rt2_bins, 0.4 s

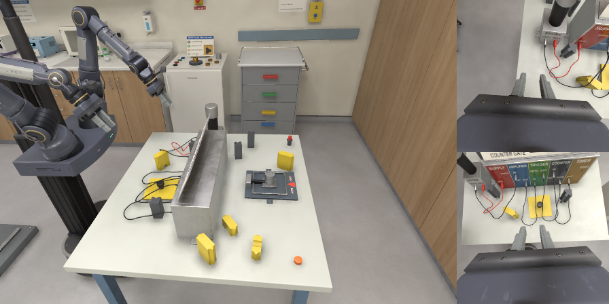R 366 -235 1106, 54 0 -84, 0 -100 0, 28. L 487 138 1035, 51 -1 -86, -2 -100 0, 28. Base. Camera 894 -1081 1574, -8 82 -57, 100 7 -4

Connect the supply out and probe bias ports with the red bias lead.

0 127 128 128 128 128 128 190 75 166 160 128 122 130 189 128 128 128
